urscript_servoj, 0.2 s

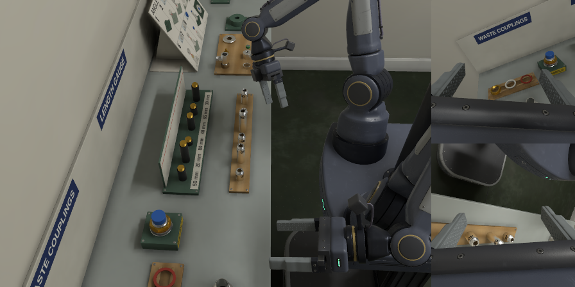R joints 34 14 24 113 2 74 -32, 314 -211 178, -30 49 -82, -33 75 57, 110. L joints 59 -31 -5 144 85 60 25, 321 342 322, 98 -7 -21, -15 -89 -43, 110. Torso joints 493. Base. Camera 374 743 1047, 9 -66 -74, -100 -8 -5
servoj([0.5903, 0.2365, 0.4230, 1.9668, 0.0381, 1.2935, -0.5657]) # right
rq_move(0) # right
servoj([1.0360, -0.5491, -0.0876, 2.5098, 1.4909, 1.0419, 0.4324]) # left
rq_move(0) # left
set_torso([0.493])
set_base([0.000, 0.000, 0.0000])

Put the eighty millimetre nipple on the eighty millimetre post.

servoj([0.6041, 0.2740, 0.5096, 1.9568, -0.1417, 1.2468, -0.8812]) # right
servoj([1.0359, -0.5495, -0.0874, 2.5095, 1.4906, 1.0418, 0.4333]) # left
